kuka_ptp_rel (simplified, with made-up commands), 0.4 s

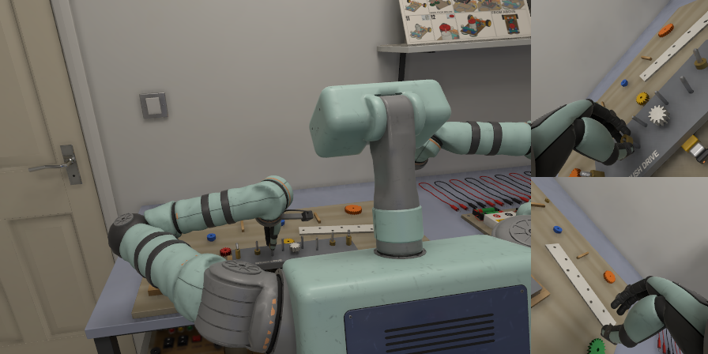R joints 118 85 -75 130 -129 96 -135, 498 -195 990, 0 0 -100, 100 -1 0, 24, tips 13 21 104, 20 58 105, 6 58 105. L joints 88 64 -51 140 105 -128 133, 461 133 914, 5 2 -100, -100 0 -5, 7, tips 12 -29 104, 20 -48 105, 5 -48 105. Torso joints 124. Base. Camera -299 228 1382, 93 -11 -36, -14 -99 -6

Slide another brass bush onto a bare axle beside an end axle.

R: PTP_REL {A1 0.14, A2 0.08, A3 0.08, A4 0.06, A5 0.07, A6 0.11, A7 -0.06}
R: GRIP(24.3)
L: PTP_REL {A1 -4.11, A2 -1.75, A3 -0.53, A4 0.17, A5 -4.13, A6 -0.87, A7 -0.12}
L: GRIP(6.9)
L: SET_thumb({thumb_x -0.8, thumb_y 9.8, thumb_z 2.5})
L: SET_index({index_x 1.1, index_y -6.1, index_z 1.8})
L: SET_middle({middle_x 0.3, middle_y -5.6, middle_z 2.9})
